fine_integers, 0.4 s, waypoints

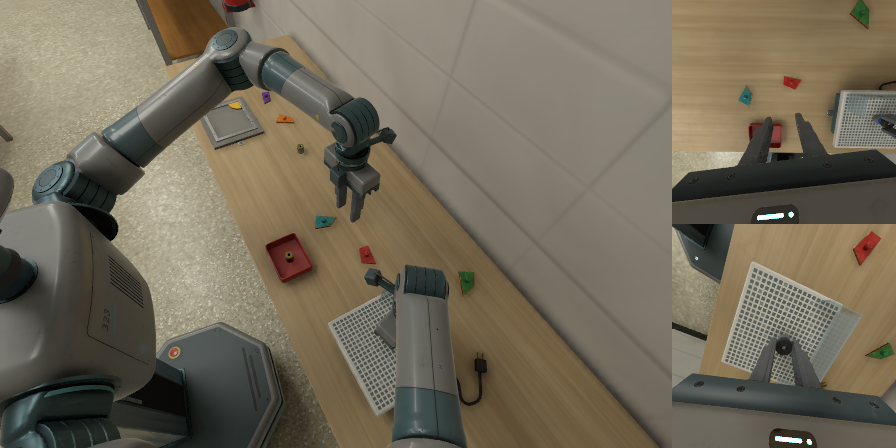R 612 -195 142, 0 0 -100, 92 39 0, 28. L 612 97 244, 0 0 -100, 30 -95 0, 42. Base. Camera 407 -345 902, 20 52 -83, 94 -35 1
61223,-19490,14207,17314,26213,-44,2802,61155,9657,24412,-31050,-4733,19,4194,0,0,0

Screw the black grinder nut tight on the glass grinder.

61226,-19500,14109,22440,21887,-13,24,61173,9690,24373,-31064,-4735,46,4194,1,5,2
